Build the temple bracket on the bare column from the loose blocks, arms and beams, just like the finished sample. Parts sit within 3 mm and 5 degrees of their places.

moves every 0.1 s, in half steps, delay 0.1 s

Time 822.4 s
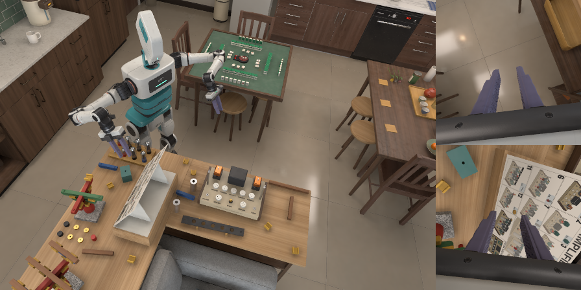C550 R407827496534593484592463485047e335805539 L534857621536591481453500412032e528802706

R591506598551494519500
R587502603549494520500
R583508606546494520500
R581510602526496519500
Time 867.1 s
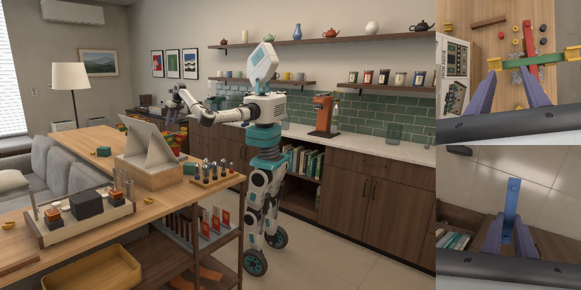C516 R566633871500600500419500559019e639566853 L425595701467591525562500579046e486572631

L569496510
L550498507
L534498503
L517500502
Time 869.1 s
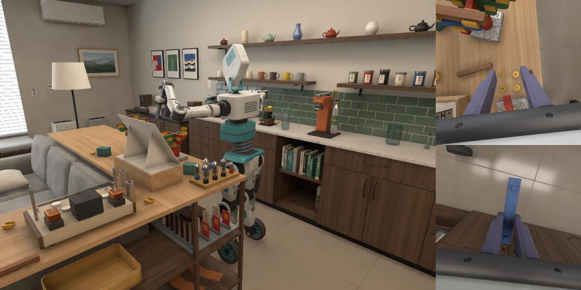C516 R529633910500600500424500565019e599566888 L390594752470592527567500574046e432572675

B527500495
B515500497
hold
hold
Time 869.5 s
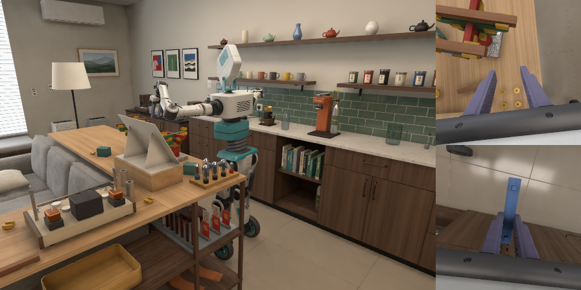C516 R522633917500600500425500566019e594566893 L382595760471592528568500573046e425572682

hold
hold
hold
hold
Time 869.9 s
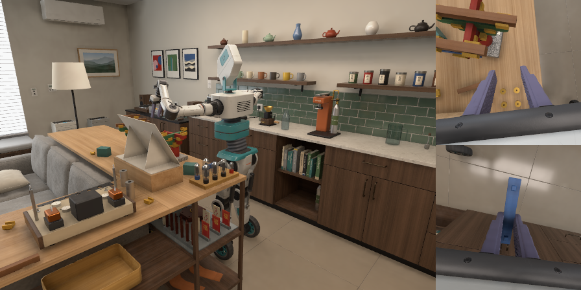C516 R523633916500600500425500566019e594566892 L383594760471591528568500573046e426572681

hold
L491506487499506497512
L478518471496514496500
L465534454490524493500
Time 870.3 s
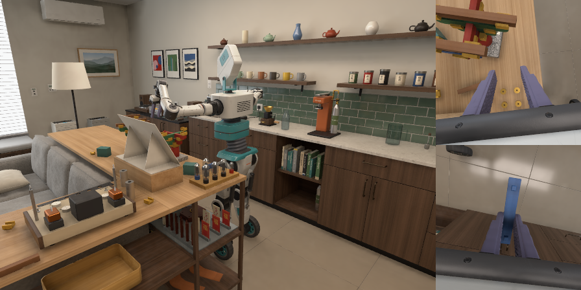C516 R523633917500600500425500566019e594566892 L381595758473592528571499571046e427572680

L455548438486532488500
L446556424482542487500
L442562418478550487500
L440564414472556488500
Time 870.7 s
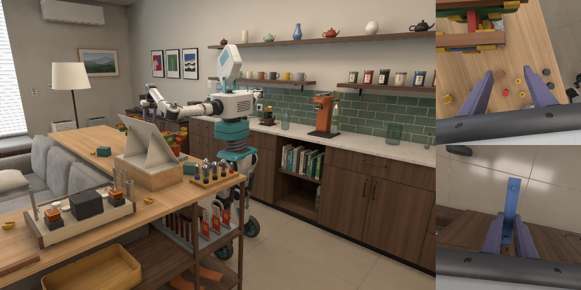C516 R523632916500600500425500566019e594566892 L371606743489597523587499548058e426573681

L438562413468558493500
L436562413466560497500
L435562410467560499500
L431560410465560503500
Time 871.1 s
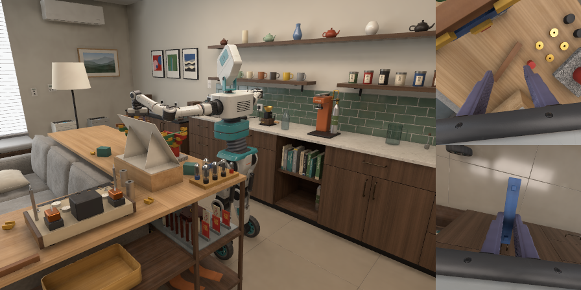C516 R523633916500600500425500566019e594566892 L357620724501600502600499505058e420576690

L428560411465560507500
L425558412468560511500
L425556414471556514500
L426552419475550514500
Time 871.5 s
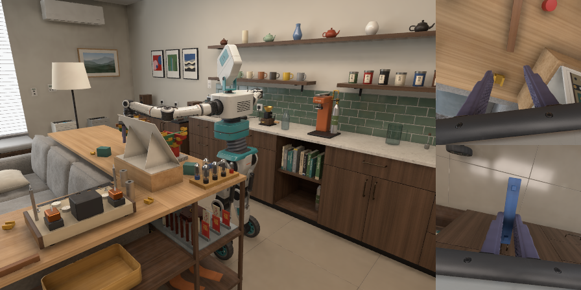C516 R523633916500600500425500566019e594566892 L342634704492598480592499461058e418578694

L434548427479542514500
L443540443484532514500
L457530456490524511500
L470518474494516508500
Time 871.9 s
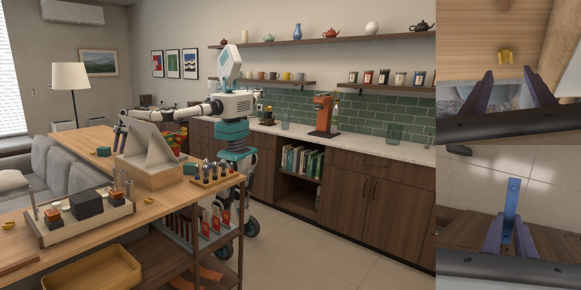C516 R523632916500600500425500566019e594566892 L329644689477593471577499437058e418581694

L482510487496508504500
L490504493
hold
hold
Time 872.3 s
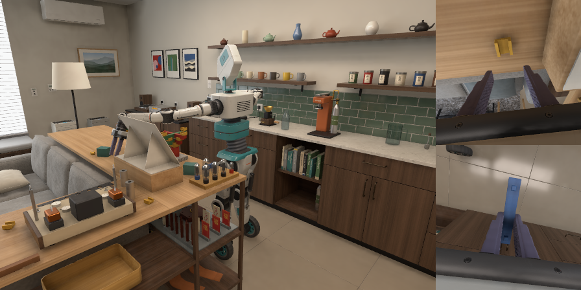C516 R523633916500600500425500566019e594566892 L325646685474592470574499432058e418582695

hold
L504508504
L508520511
L513536520499500502500
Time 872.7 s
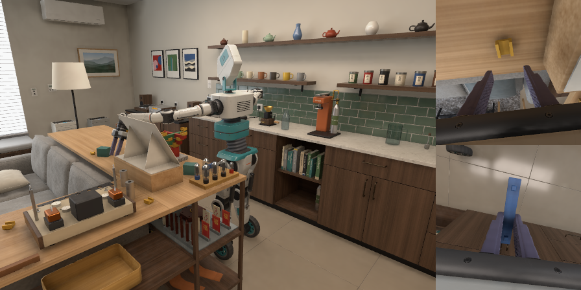C516 R523633916500600500425500566019e594566892 L326648687473592470574499432058e418582694

L516548521
L513552515
L504546506502500501500
L501534503
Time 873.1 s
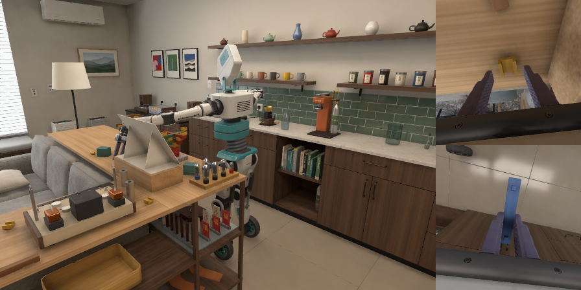C516 R523632916500600500425500566019e594566892 L329658690472591470574500433058e419584692

L500518500
L500506500
hold
L500500500500500500463
hold
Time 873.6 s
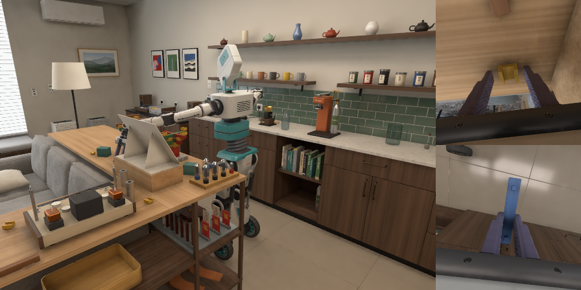C516 R523633916500600500425500566019e594566892 L329661690472591470574500433058e419586693

hold
hold
hold
hold
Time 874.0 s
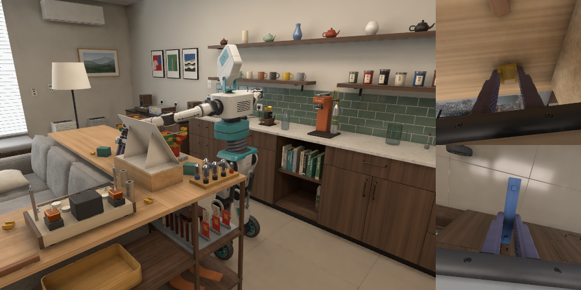C516 R523633916500600500425500566019e594566892 L329661690472591470574500433033e419586693

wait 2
R488490488500512500500 L500484500
R476482472500526500500 L499466502500502500500
R466480461500542500500 L500442509502508496500
R459480453500558500500 L499422520501518494500
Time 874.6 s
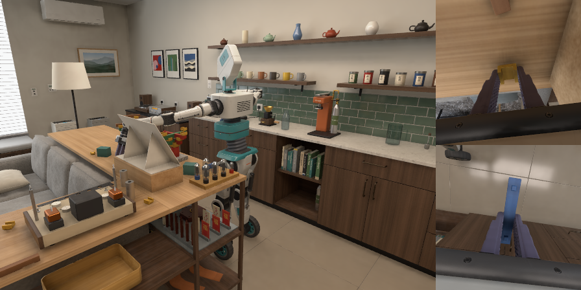C516 R519630912500600500435500576019e591564893 L329656690472591470573500431033e420583691

R454476448500570500500 L497402534503526490500
R453476446499576502500 L497388543504532488500
R453476446497576501500e462474506 L496384549503538490500
R452476447497574501500e455470505 L497384550501540494500e489462517
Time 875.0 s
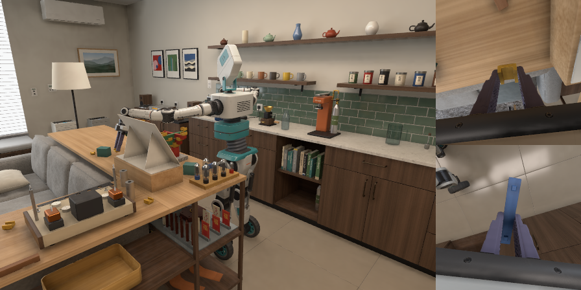C516 R509625901500600500483500599019e583560895 L328633699473594479556498417033e418577694

R457478452500564500500 L502386555498542499500
R463482457500552500500 L513394560496546504500
R472486466499538502500 L539420571495548506500
R480488477499524502500 L564454578497548505500
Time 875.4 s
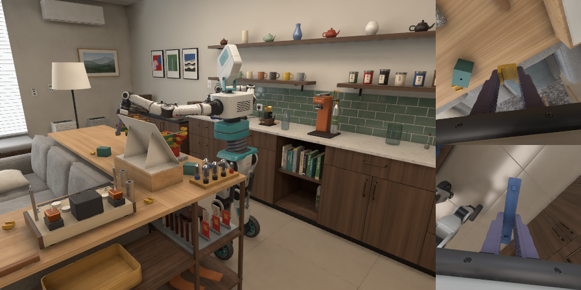C516 R500620891500600500528500596019e575555896 L330609712466593488524496403033e419571692

R488494488500512500500 L583498577496548504500
L594532571495548502500
R500500500 L600538574496550500500
L601526579494550499500
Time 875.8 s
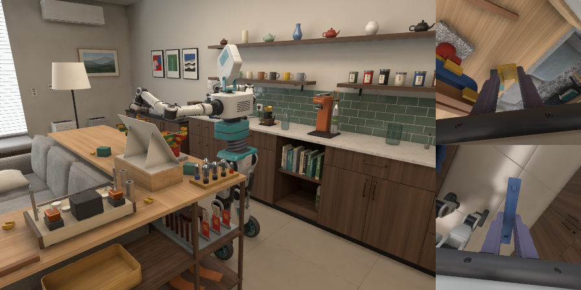C516 R498619888500600500536500593019e573555896 L349609728459591497488491401033e427573679

L601508584494548499500
L597490588495546497500
L593476591498544495500
L590466594504542493500
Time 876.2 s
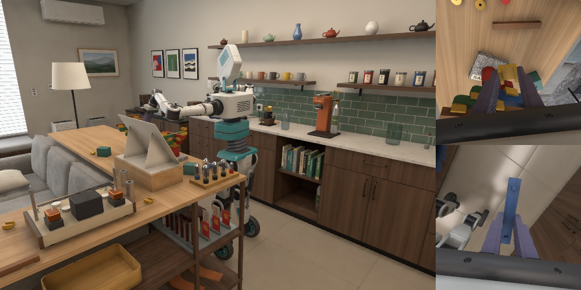C516 R498619888500600500536500593019e573555896 L368610744459591506457486411033e429573678

L586458592509540491500
L581456589513536491500e480490528
L571460578513530491500
L557466564512522493500
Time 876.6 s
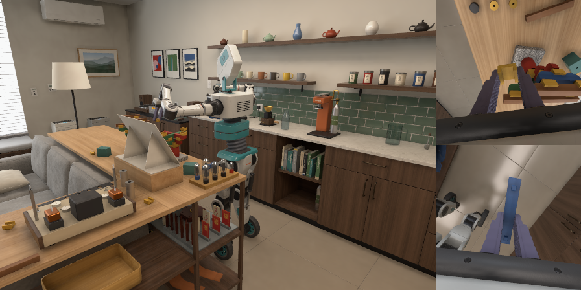C516 R498619888500600500536500593019e573555896 L388599766468592524430494429033e423571685

L541476547509516495500
L528486529504510497500
L514492516
hold
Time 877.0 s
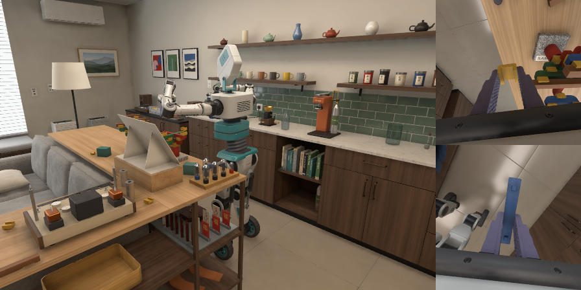C516 R498619888500600500536500593019e573555896 L397595775473591531422499437033e420570689

L500500500501500498500
hold
hold
B499500501
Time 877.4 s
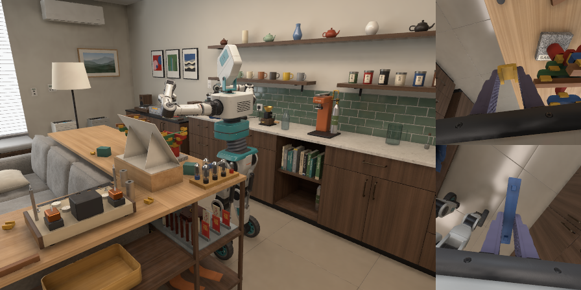C516 R498619888500600500536500593019e573555896 L397594775474591532422500437033e420570689

B499500511
B499500528
R498494499 L497496496 B498500545
R496494498 B497500554
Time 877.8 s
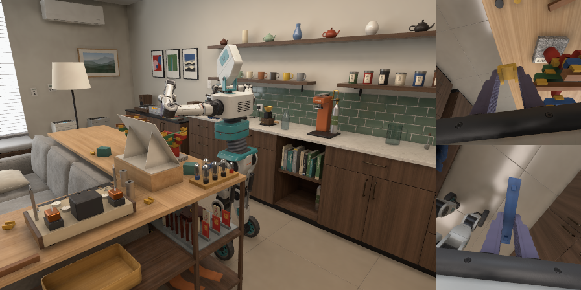C516 R494619887500600500532500595019e568555897 L397594770473591530425500434033e424570684

B497500555
B498500548
L502500501 B499500534
B500500515
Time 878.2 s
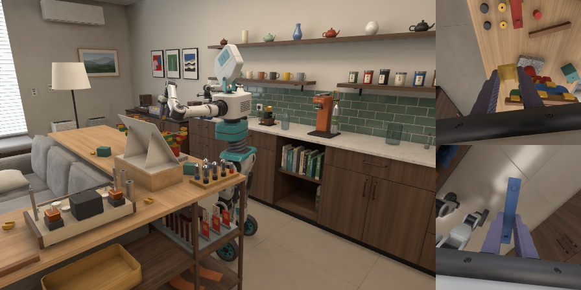C516 R474619876500600500515500599019e544554899 L399594744468591526438500422033e442570664

R504506502 L500504504 B500500506
B501500511
R500502500 B502500521
R497494496 L498496495 B504500531
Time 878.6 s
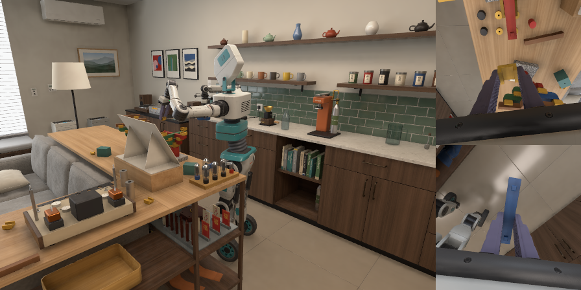C516 R470619874500600500511500599019e539555900 L400594740467591524441500419033e446570661

B505500540
R498498499 B505500548
B506500555
B506500561
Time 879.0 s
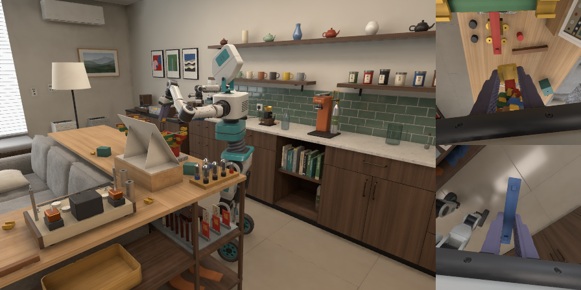C516 R454619865500600500498500600019e517555900 L403594722464591520452500412033e460570650

B507501566
L501500498 B508501571
R498498499 B508500575
B508500577
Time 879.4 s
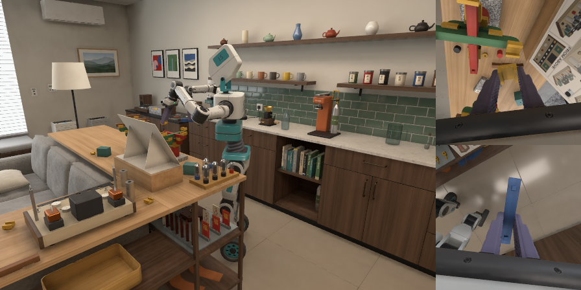C516 R432619846500600500477500597019e485554893 L412594696461591511472500404033e484570637

L502500501 B508501578
B509501578
B509501578
B508500576
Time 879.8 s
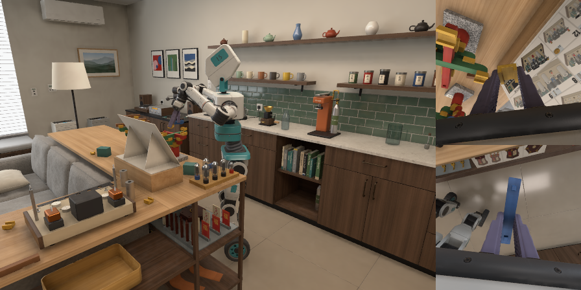C516 R412619820500600500454500589019e452554878 L429594669459591502496500400033e513570629

B507500572
B507501567
B507501562
B506500556
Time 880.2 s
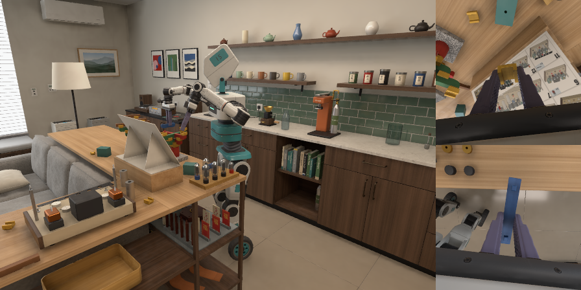C516 R400619792500600500435500576019e427554859 L450594649460591493518500402033e540570628

B505500549
R501500503 L499498502 B505500541
B504500533
L497500501 B502500524
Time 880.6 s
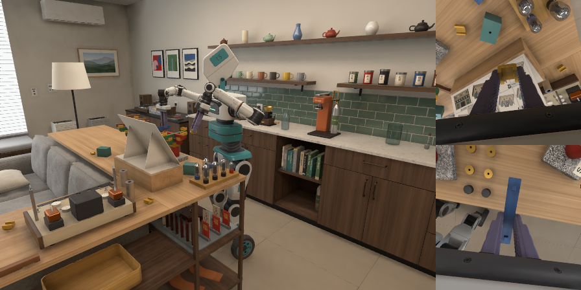C516 R395619773500600500425500566019e414554844 L466594639461591487532500405033e556570631

R501500503 B501500515
R501504503 L499504502
R499504502
hold
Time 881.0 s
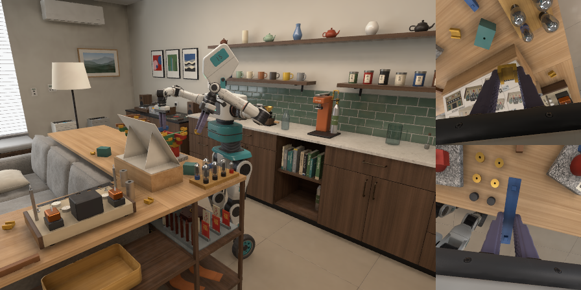C516 R395619768500600500423500563019e411555842 L470594637462591486535500406033e559570632

hold
hold
R495506511 L489500517500498500500
R486518524 L476502535500496500500
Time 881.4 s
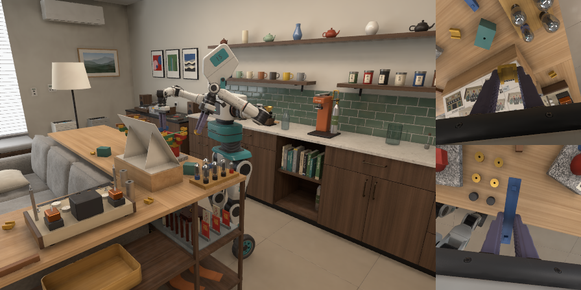C516 R395619769500600500423500563019e412555843 L469594637462591486535500406033e558570631

R477532538500498500500 L459504556500494500500
R472540547 L446508574500490500500
R473540549 L438512585500486500500
R476536544 L433512594500486500500
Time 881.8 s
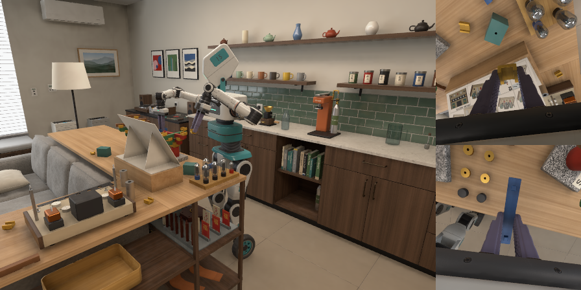C516 R390627778500600500422500563019e414560850 L459596651463591483542500409033e539568630

R482526531500498500500 L431512598502484501500e384464518
R488516521 L431512598502484501500e394444530
R493508510 L432512596502482501500e394446543
L432512596501482503500e395448555
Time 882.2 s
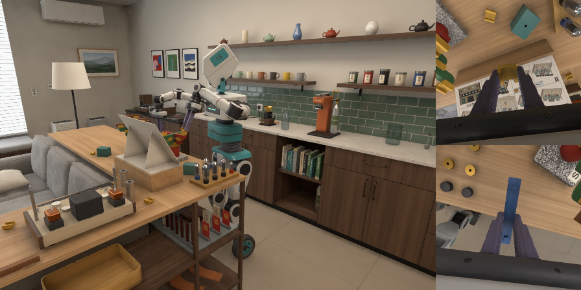C516 R386632784500600500422500562019e416563853 L444599672466591478553499415033e513558637

L432510596501482503500e397452567
L432510596502482501500e399466577
L432512596502482501500
L430512597501484503500e415476594
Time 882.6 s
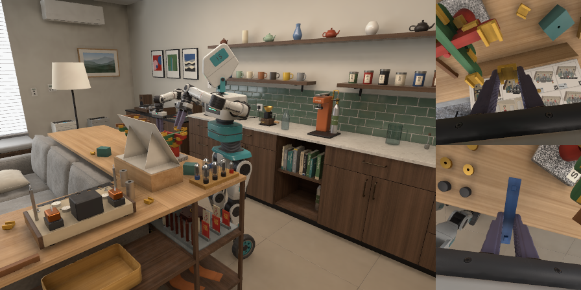C516 R386632784500600500422500562019e416563853 L429601694470592473565499424033e490550654

L430512597501484503500e429470603
L432510596501484503500
L438510590501486503500
L443510579504490502500
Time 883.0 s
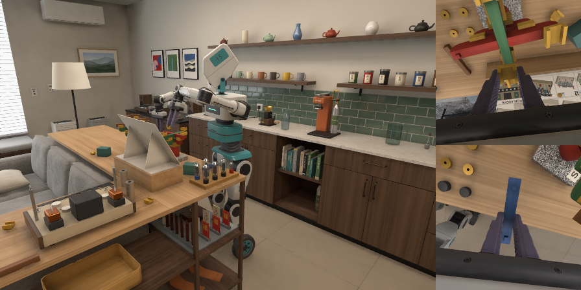C516 R386632784500600500422500562019e416563853 L414604715473591469574499433033e475547679

L453508564504494502500
L465506548501494503500
L479504530
L488502516502500501500
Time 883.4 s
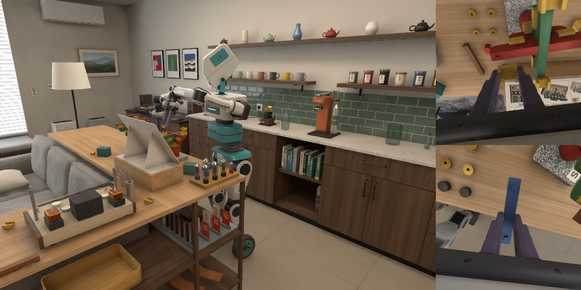C516 R386632784500600500422500562019e416563853 L405606728475591467578499438033e470549693

L493502505
L497500501
hold
hold
hold
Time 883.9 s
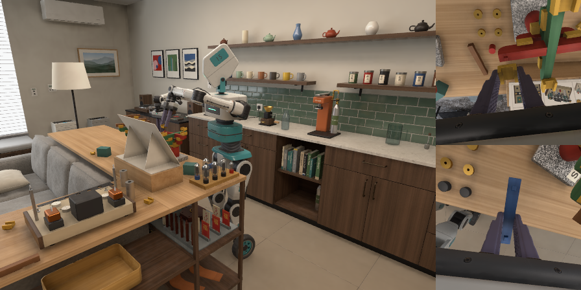C516 R386632784500600500422500562019e416563853 L404606730474591468578500438033e469549694

hold
R500498500 L500498500
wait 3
L501504503
L503510508500498500500
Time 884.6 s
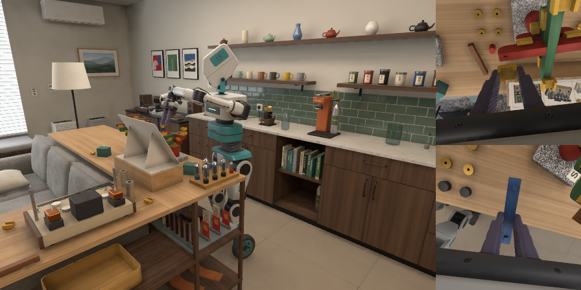C516 R386632784500600500422500562019e416563853 L404606730474591468578500438033e469549694

L503514508
L504512506
L503510504
L501510503
